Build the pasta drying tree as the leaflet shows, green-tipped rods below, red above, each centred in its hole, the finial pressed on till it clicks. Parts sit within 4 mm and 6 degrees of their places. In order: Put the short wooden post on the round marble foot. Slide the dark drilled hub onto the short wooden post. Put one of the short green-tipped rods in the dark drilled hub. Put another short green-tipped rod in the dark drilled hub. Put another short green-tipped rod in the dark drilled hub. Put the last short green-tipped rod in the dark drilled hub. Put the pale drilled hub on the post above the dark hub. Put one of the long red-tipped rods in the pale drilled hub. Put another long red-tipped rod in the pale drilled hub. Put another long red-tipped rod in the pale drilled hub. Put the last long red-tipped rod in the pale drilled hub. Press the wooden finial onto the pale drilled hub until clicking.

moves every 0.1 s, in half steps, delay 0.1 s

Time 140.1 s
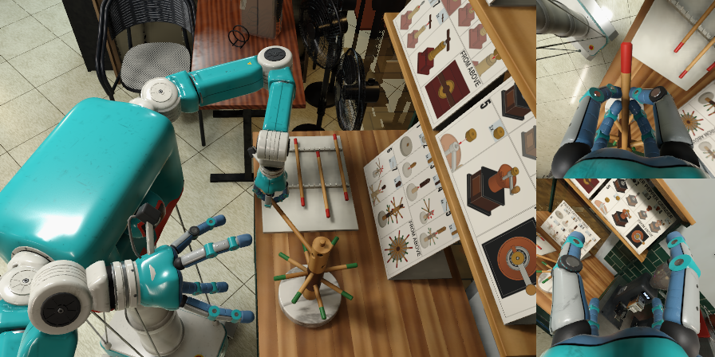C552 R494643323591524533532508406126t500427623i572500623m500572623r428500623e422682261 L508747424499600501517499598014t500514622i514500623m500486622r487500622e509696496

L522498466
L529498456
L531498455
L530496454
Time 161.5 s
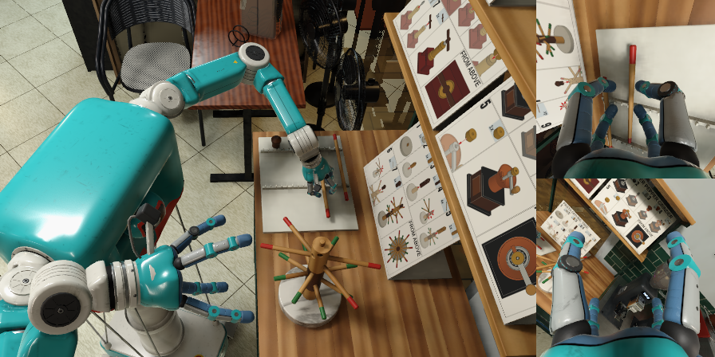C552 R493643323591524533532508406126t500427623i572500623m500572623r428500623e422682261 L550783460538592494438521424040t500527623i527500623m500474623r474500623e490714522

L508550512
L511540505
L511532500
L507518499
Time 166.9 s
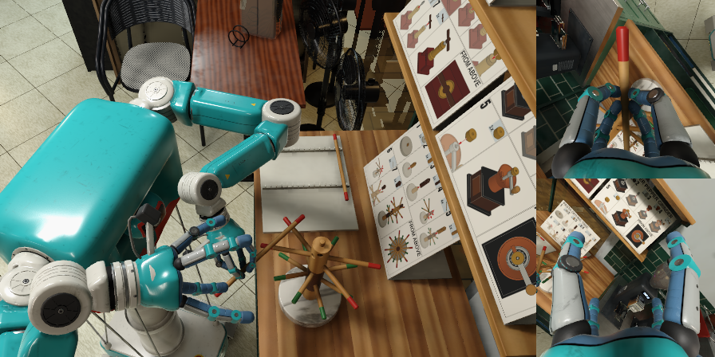C552 R494643323591524533532508406126t500427623i572500623m500572623r428500623e422682261 L488730356538580454409541497013t500512623i515500623m500485622r487500622e511695438

L462510439501522494500m502522487
L477504468499512497500m502522487
L492500490498504499500m502522487
Lm502522487
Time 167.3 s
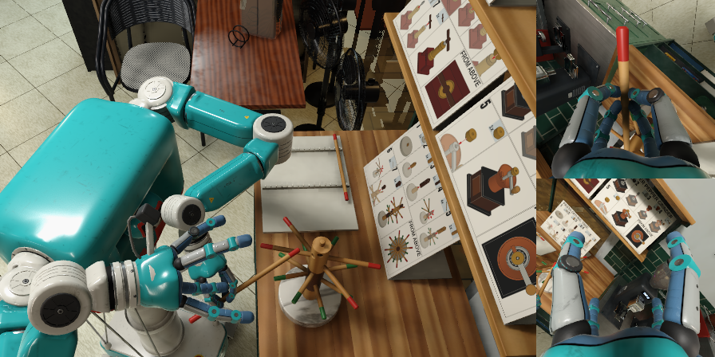C552 R493643323591524533532508406126t500427623i572500623m500572623r428500623e422682261 L482732348535579450410543506013t500512623i515500623m500485622r487500622e508696432

Lm502522487
L499500502m502522487
L512512499501502498500m502522487
L523522497m502522487
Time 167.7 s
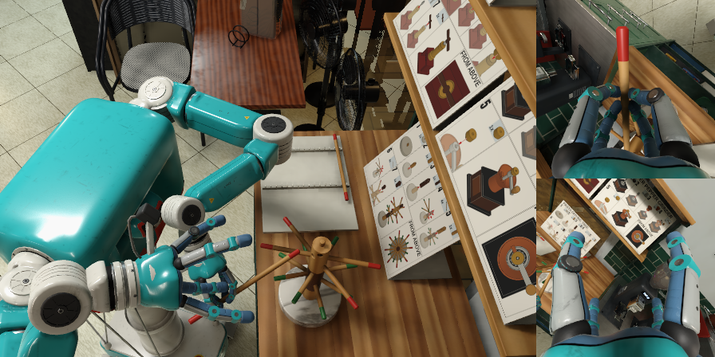C552 R493643323591524533532508406126t500427623i572500623m500572623r428500623e422682261 L483733348535579450410544506013t500512623i515500623m500486622r487500622e508696432

L528522502501502498500m502522487
L526516505t501485491m502522487
L515506505t501485491m502522487
Lt501485491m502522487
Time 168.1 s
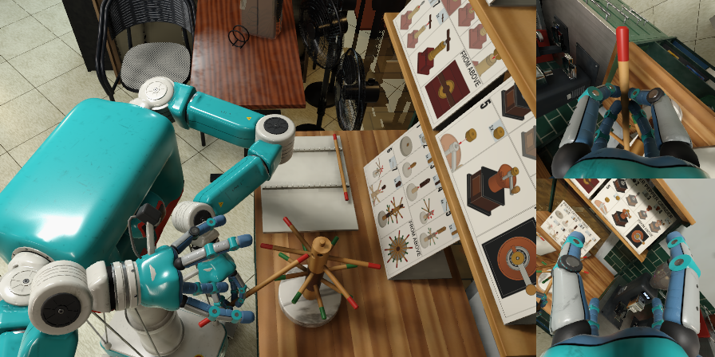C552 R494643323591524533532508406126t500427623i572500623m500572623r428500623e422682261 L488737348535579450411545508013t500512623i515500623m500486622r487500622e509699435

Lt501485491m502522487
Lt501485491m502522487
Lt501485491m502522487
L501498503t501485491m503522487
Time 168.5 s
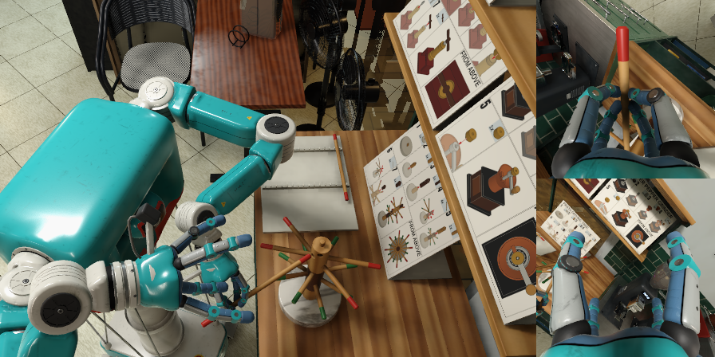C552 R494643323591524533532508406126t500427623i572500623m500572623r428500623e422682261 L489737348535579450411545508013t500512623i515500623m500486622r487500622e509699435

L504498506t501485491m503522487
L507498508t501485491m503522487
L507496508t501485491m503522487
L507496508t501485491m503522487
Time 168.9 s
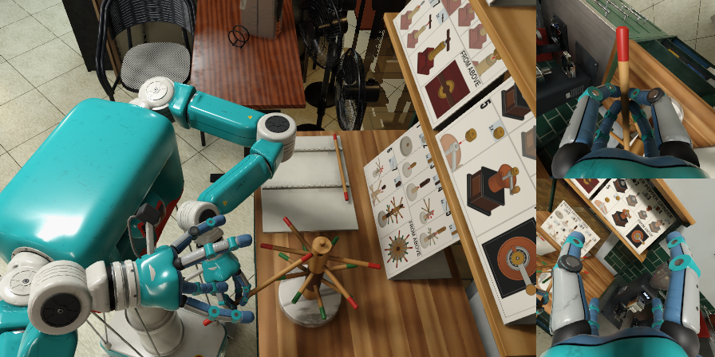C552 R494643323591524533532508406126t500427623i572500623m500572623r428500623e422682261 L490738349535579450411545508013t500512623i515500623m500486622r487500622e510699437

L508496506t501485492m503522487
L508498506t501485492m503522487
L507498508t501485491m503522487
L507498508t501485491m503522487
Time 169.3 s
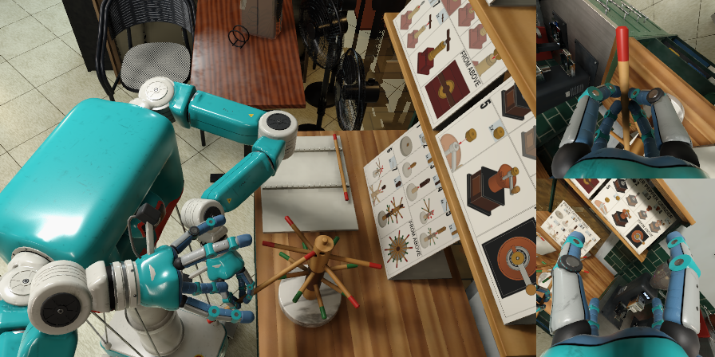C552 R493643323591524533532508406126t500427623i572500623m500572623r428500623e422682261 L492737350535579450411545508013t500512623i515500623m500486622r487500622e511700439

L507498508t501485491m503522487
L507498508t501485491m503522487
L508496506503500499500t501485491m503522487
L506496505t501485491m503522487
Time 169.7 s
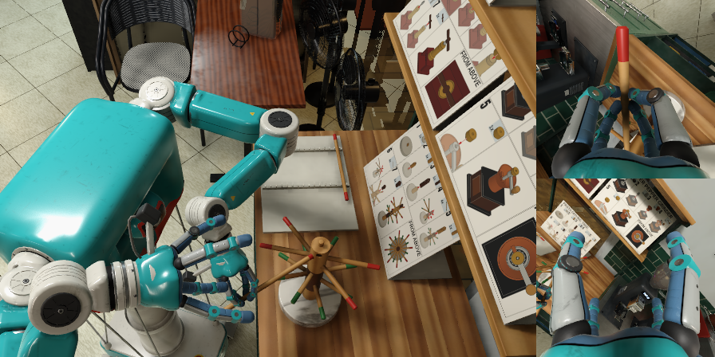C552 R494643323591524533532508406126t500427623i572500623m500572623r428500623e422682261 L494738352535579450411545508013t500512623i515500623m500486622r487500622e511700441

L506496507t501485491m503522487
L507498508t501485492m503522487
L507498508t501485492m503522487
L507498508t501485492m503522487
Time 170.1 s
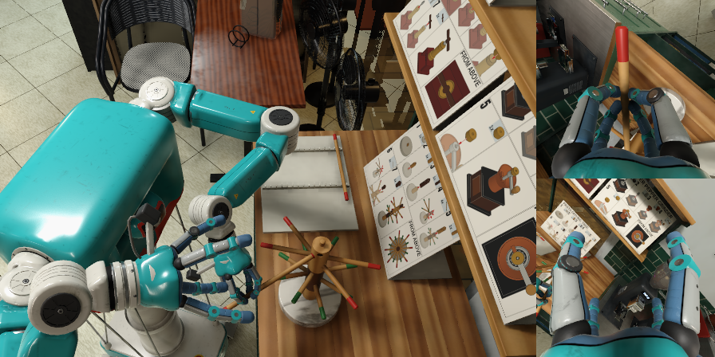C552 R494643323591524533532508406126t500427623i572500623m500572623r428500623e422682261 L496738353535579450411545508013t500512623i515500623m500486622r487500622e512700443

L506496505t501485491m503522487
L505496504t501485491m503522487
Lt501485491m503522487
Lt501485491m503522487
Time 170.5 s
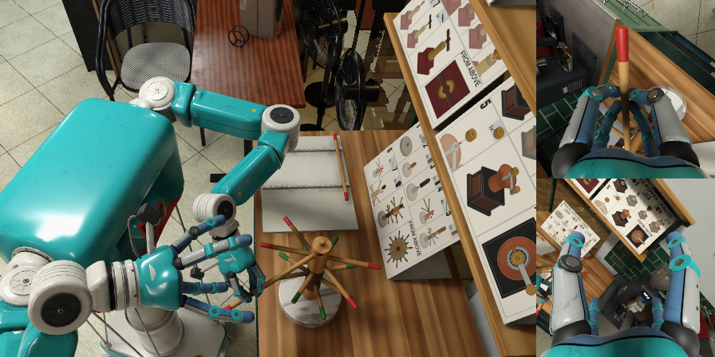C552 R494643323591524533532508406126t500427623i572500623m500572623r428500623e422682261 L497737354535579450411545508013t500512623i515500623m500486622r487500622e512700444

Lt501485491m503522487
Lt501485491m503522487
Lt501485492m503522487
L506498507t500484491r519500488
L523498517
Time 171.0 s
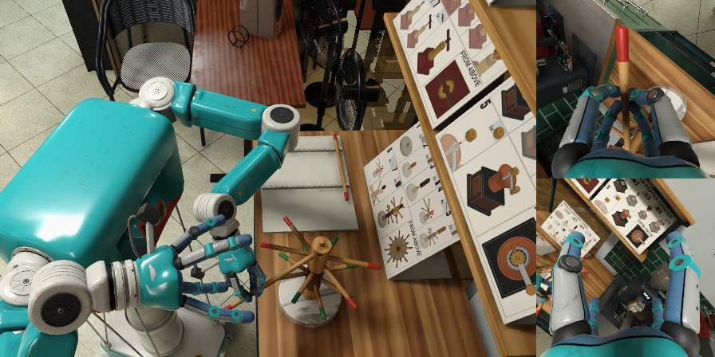C552 R494643323591524533532508406126t500427623i572500623m500572623r428500623e422682261 L497737354535579450411545508013t500512623i515500623m500486622r487500622e513700445

L536496527
L542496532
L542498532
L543496531
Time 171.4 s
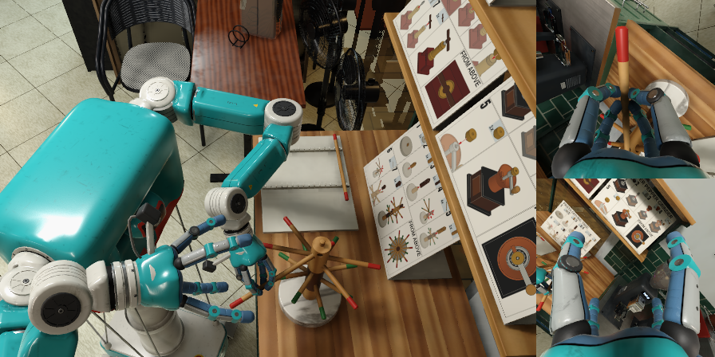C552 R494643323591524533532508406126t500427623i572500623m500572623r428500623e422682261 L506738360535579450411545508013t500512623i515500623m500486622r487500622e514701454

L542496532
L542498532
L542498532
L543496531
